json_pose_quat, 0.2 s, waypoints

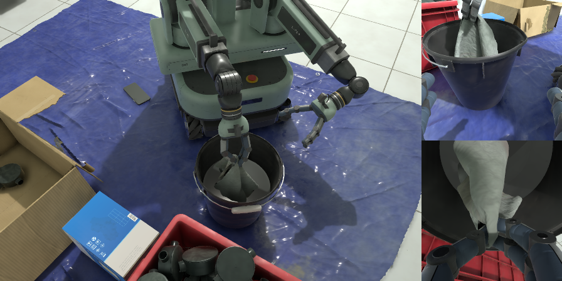R 596 -137 310, 44 2 -90, -6 100 0, 0, tips 0 -5 146, 12 5 147, -12 4 147. L 497 100 286, 15 -91 -40, -99 -14 -4, 126, tips 0 75 145, 12 -74 147, -12 -74 147. Camera 1131 -356 1136, -60 15 -79, 25 97 0
{"right": {"position": [0.596, -0.137, 0.310], "rotation": [0.223, -0.029, 0.974, 0.006], "gripper": 0.000, "thumb": [0.000, -0.005, 0.146], "index": [0.012, 0.005, 0.147], "middle": [-0.012, 0.004, 0.147]}, "left": {"position": [0.497, 0.100, 0.286], "rotation": [0.346, 0.625, -0.555, 0.427], "gripper": 0.126, "thumb": [0.000, 0.075, 0.145], "index": [0.012, -0.074, 0.147], "middle": [-0.012, -0.074, 0.147]}}

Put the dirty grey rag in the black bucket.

{"right": {"position": [0.595, -0.137, 0.252], "rotation": [0.199, -0.029, 0.980, 0.007], "thumb": [0.000, 0.022, 0.129], "index": [0.012, -0.014, 0.136], "middle": [-0.012, -0.018, 0.135]}}
